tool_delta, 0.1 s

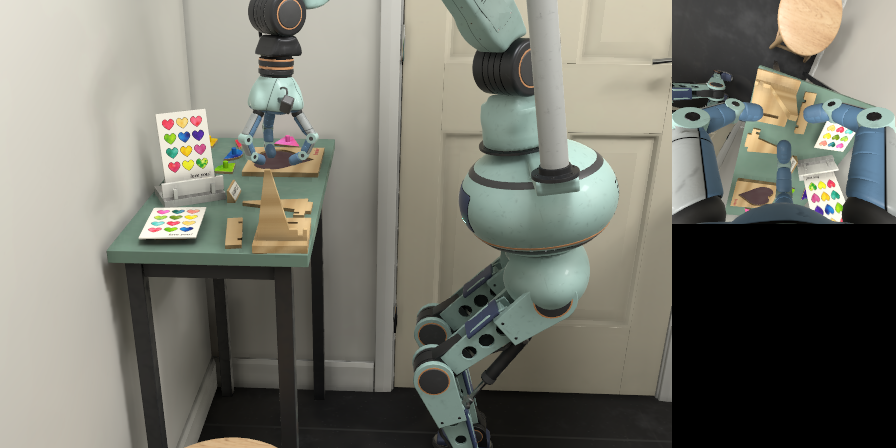R -110 421 1272, -5 100 -9, -97 -2 25, 49, tips 0 -34 135, 27 16 133, -27 16 133. Camera 586, 0 39 92, 100 1 0

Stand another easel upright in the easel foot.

R486511489499502518493t500502500i498499499m502499499
